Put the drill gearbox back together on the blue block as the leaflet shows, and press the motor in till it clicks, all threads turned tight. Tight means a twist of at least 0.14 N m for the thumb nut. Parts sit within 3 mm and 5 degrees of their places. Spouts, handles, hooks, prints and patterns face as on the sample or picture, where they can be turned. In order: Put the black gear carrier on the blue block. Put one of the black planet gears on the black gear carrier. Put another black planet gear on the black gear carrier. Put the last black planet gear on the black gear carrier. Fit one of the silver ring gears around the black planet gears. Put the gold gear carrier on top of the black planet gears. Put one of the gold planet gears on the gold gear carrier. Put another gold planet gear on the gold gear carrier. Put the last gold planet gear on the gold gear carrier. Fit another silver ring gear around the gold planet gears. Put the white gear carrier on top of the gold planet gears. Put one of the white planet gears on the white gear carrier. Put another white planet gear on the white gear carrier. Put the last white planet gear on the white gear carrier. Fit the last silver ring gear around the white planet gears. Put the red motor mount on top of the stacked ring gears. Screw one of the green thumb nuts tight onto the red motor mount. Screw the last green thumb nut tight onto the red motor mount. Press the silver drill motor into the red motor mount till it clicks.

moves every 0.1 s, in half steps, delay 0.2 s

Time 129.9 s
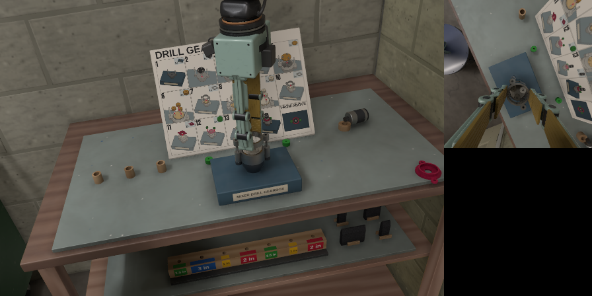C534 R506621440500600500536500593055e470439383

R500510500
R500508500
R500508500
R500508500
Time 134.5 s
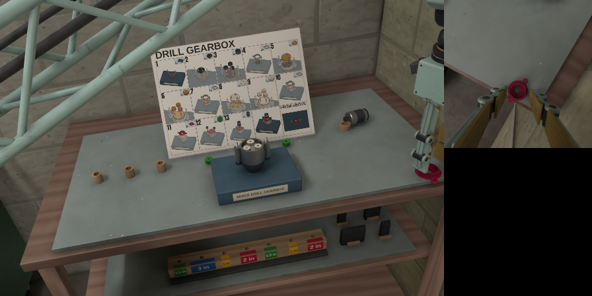C534 R610644436500600500587500550057e530497376

R500524500502502500500
R498518500
R498510500500500500500
R500506500
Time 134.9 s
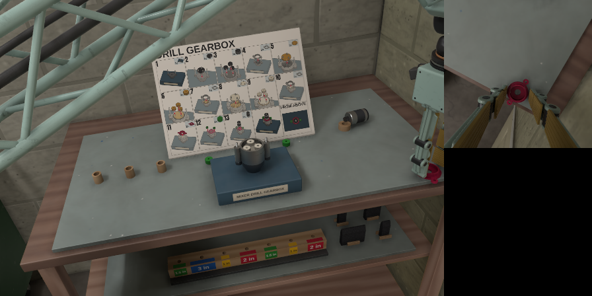C534 R610648436500600500587500549057e531499376

hold
R500500500
R500500500500500500482
R500500500
hold
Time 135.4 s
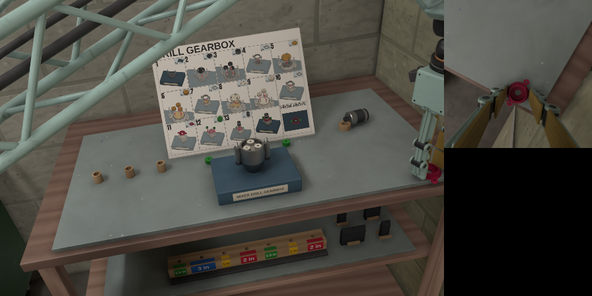C534 R610649436500600500587500549057e531500376

hold
R500500500500500500492
hold
hold
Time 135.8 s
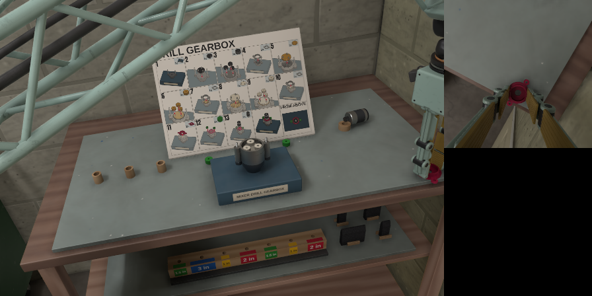C534 R610649436500600500587500549044e531500377

hold
R500482500
R498460500
R488428500500506500500
R471410501500514500500
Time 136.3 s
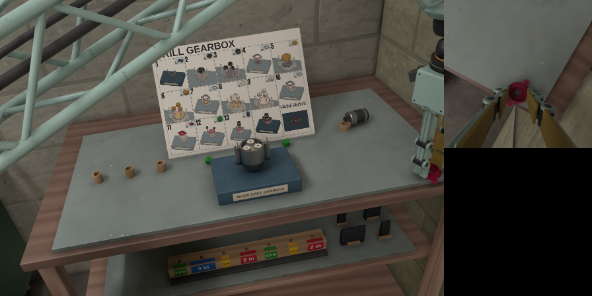C534 R610648436500600500587500549043e531499376

R442404503498528502500
R415416506498542502500
R393442508497548504500
R379460505497550504500
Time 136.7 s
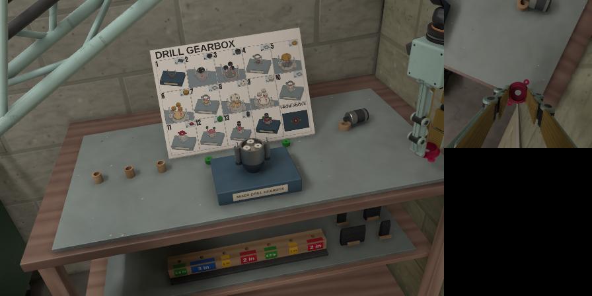C534 R604631436501600501592498539043e524483374

R373474506499552506500
R371478505499554506500
R372480508499552506500
R372482508497552506500
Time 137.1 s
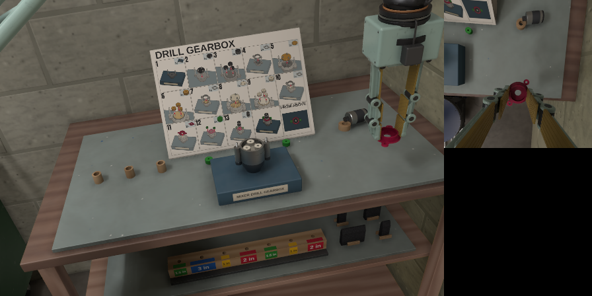C534 R579621437502600501600498503043e509462375

R373482506497552506500
R371480505499554506500
R373480506499552506500
R373482506499552506500
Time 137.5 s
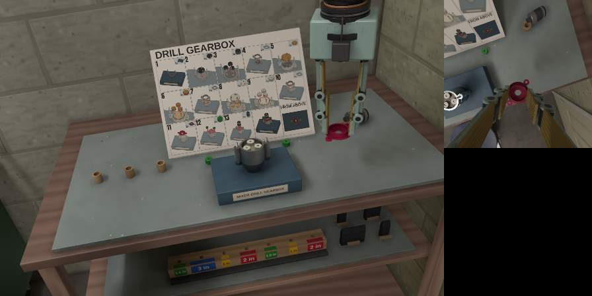C534 R552617438502600501593498464043e494449376

R372486508499548506500
R376490507499542504500
R393504506497528504500
R418518504497514506500
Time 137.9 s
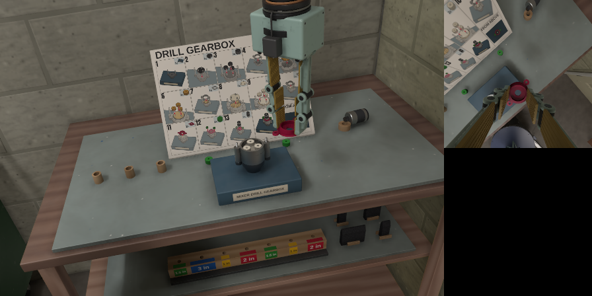C534 R525613439502600501573500432043e478438377

R451528503
R479526502
R496518501502500502500
hold
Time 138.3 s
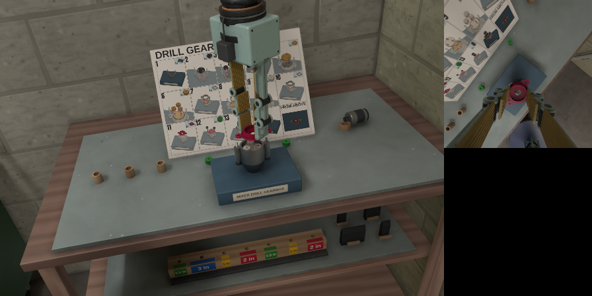C534 R507615440501600500563499422043e469436381

hold
hold
hold
R498502500500500502500
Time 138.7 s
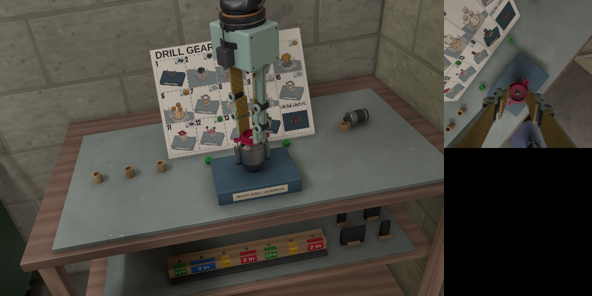C534 R507617440500600500563500422043e470437382

R500506500
R500508500
R500508500
R500510500
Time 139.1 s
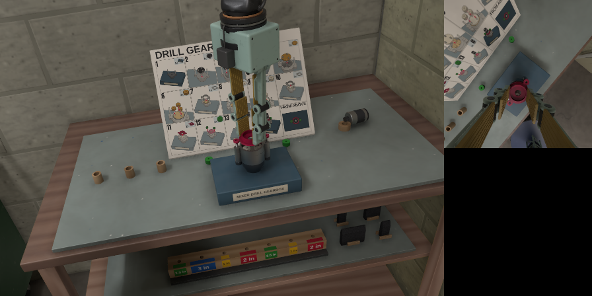C534 R507618440499600500563501422043e470437382

R500510500
R500510500
R500508500
R500508500
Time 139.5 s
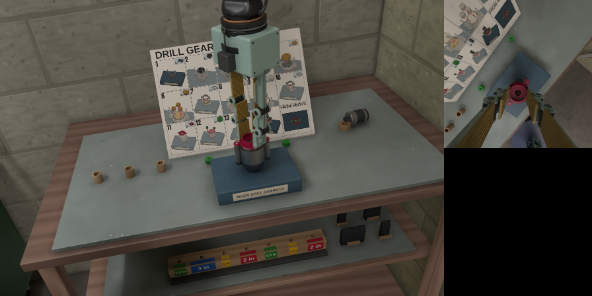C534 R507620440499600500563501422043e471439383

R500508500
hold
hold
hold
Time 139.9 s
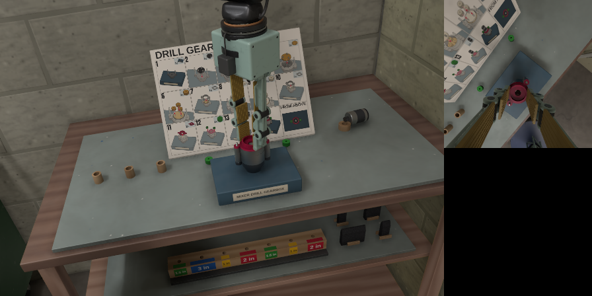C534 R507622440499600500563501422043e471440384

R500500500500500500510
R500500500500500500506
hold
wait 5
R500492500
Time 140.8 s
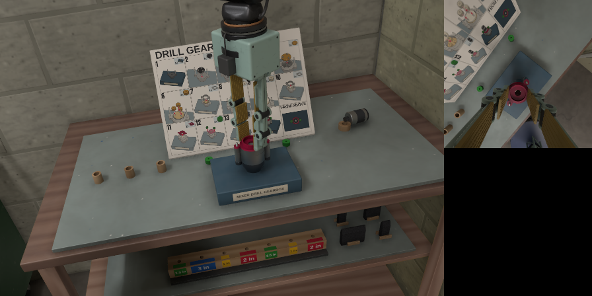C534 R507622440499600500563501422050e471440384

R498476500
R488466508500492500500
R469466523500480500500
R452474538498462500484
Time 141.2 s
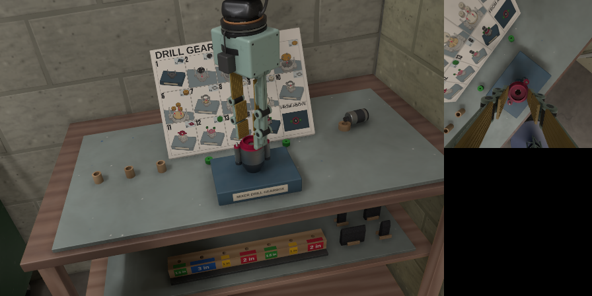C534 R507621440499600500563501422049e471438383

R443482542498440500500
R440494545500424500500
R440502545500420500500
R443512544502420500500
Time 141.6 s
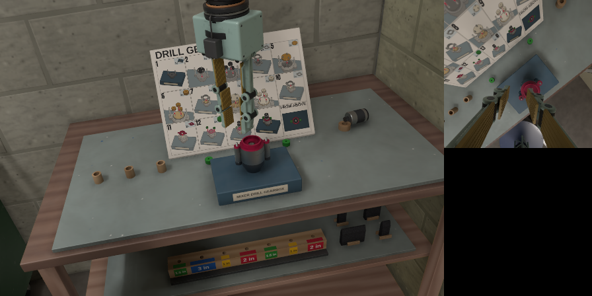C534 R498614447500600500582500443038e463436384

R445524542502420502500
R454538536502420502500
R462554529502420502500
R471564521502422500500
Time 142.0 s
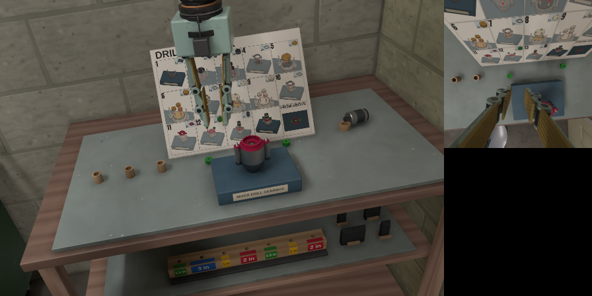C534 R485616456500600499600500500033e455438391

R481570515502422500500
R486574509502432500500
R493576507502454500500
R496562501502474500500
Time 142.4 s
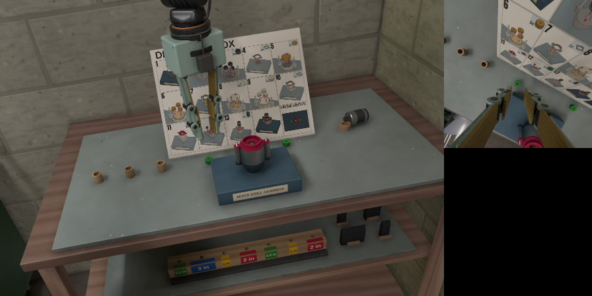C534 R478629461501600499583500556034e453447400

R500542500
R500522498
R500508500
hold
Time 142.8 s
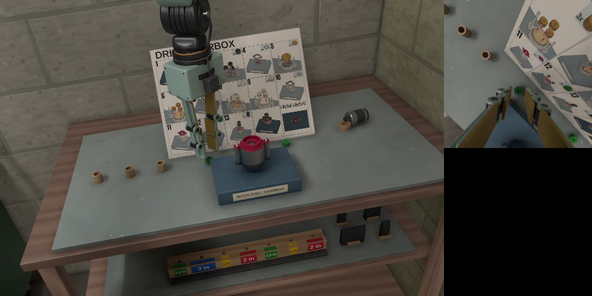C534 R477642462500600499567500574033e455456407

hold
hold
R500510500
R500520500
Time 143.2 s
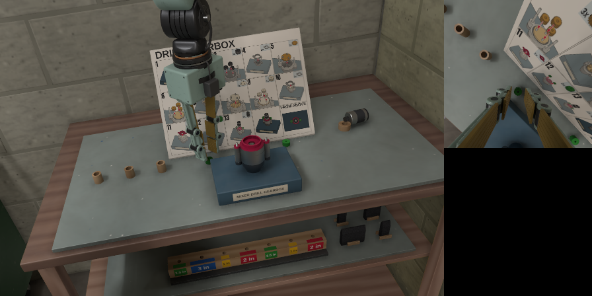C534 R477643462500600500567500574033e455457407

R502524500
R502518500502500500500
R500510500
hold
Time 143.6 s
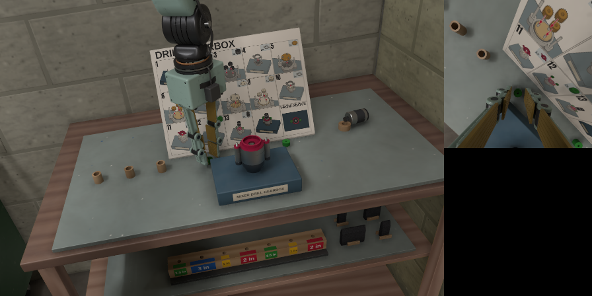C534 R478647462500600500567500574033e456459409

R498500500
R500500500500500500482
hold
hold
hold
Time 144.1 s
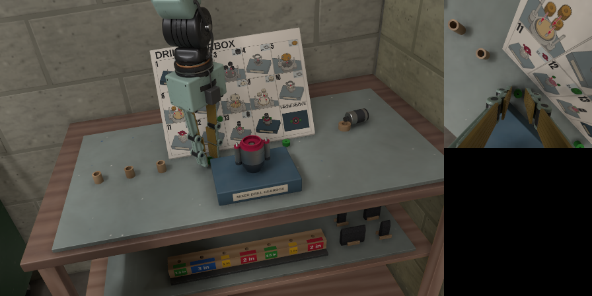C534 R477648462500600500567500574034e457460409

hold
hold
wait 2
R500482500500500500490
R500462498500496500500
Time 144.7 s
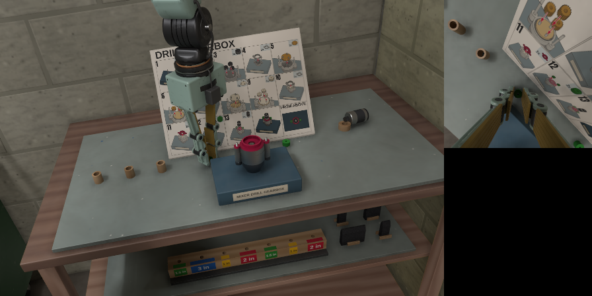C534 R477648462500600500567500574021e457460409

R503440494500476500500
R508430491500454502500
R513428484498438502500
R518436479498430500500
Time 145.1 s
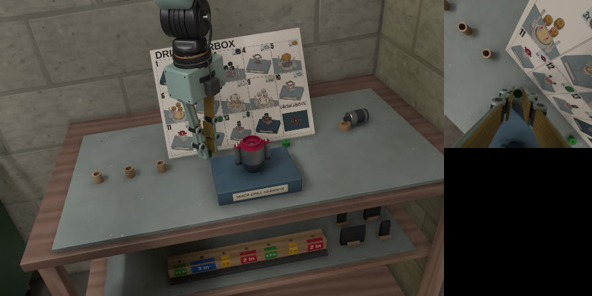C534 R478641462501600501562499579020e455454405

R523448474498426500500
R528452469498426500500
R533456466498426502500
R534462462498428502500
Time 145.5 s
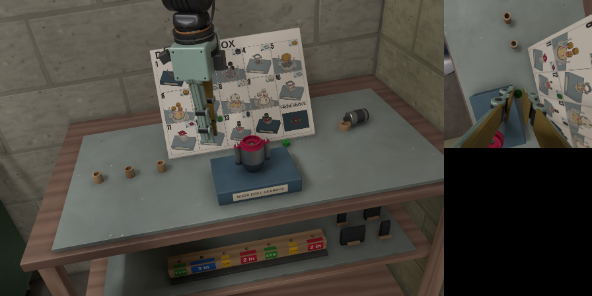C534 R481627457500600501515499599020e456444396

R536468460498428500500
R537472458498428500500
R539476457498432498500
R539482455500448500500
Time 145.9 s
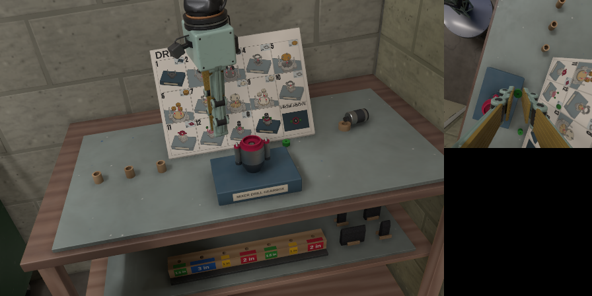C534 R489618449499600501461499592020e459437388

R535492458498466500500
R523506474
R508514491
R502512500498500498500
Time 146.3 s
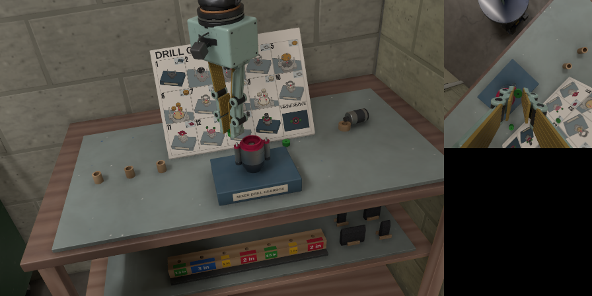C534 R497614440499600501429498570020e464433381

hold
R500498500
hold
hold
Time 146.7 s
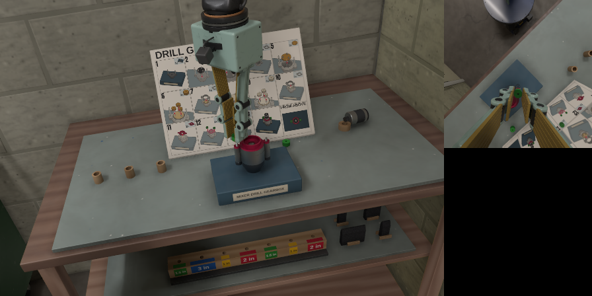C534 R498616439499600500427500569020e465434381

R500504500
R500508500
R500508500
R500508500
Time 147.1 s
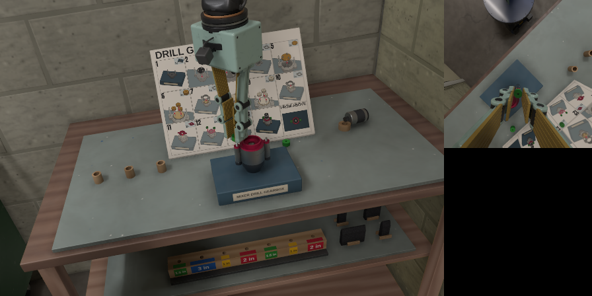C534 R498617439500600500427500569020e465434381

R498510500
R500512500
R500506500
R500500500
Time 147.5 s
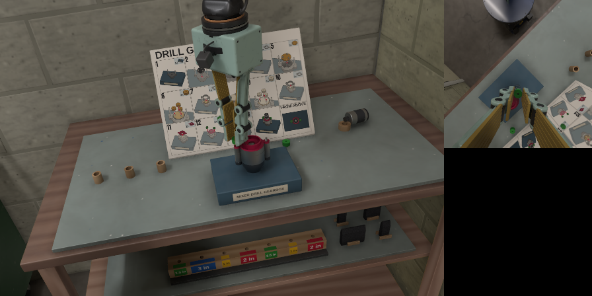C534 R498618439500600500427500569020e465435382

hold
hold
hold
hold
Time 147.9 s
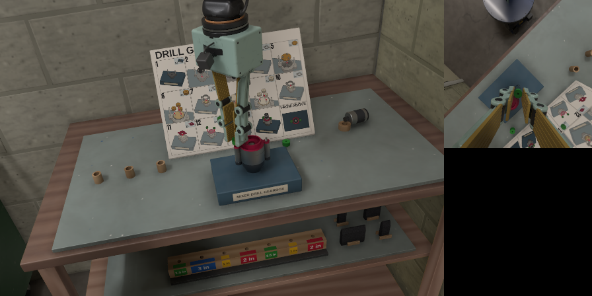C534 R498619439499600500427499569020e465436383

hold
R500500500500534500500
R500500500500566500500
R500500502500580500500
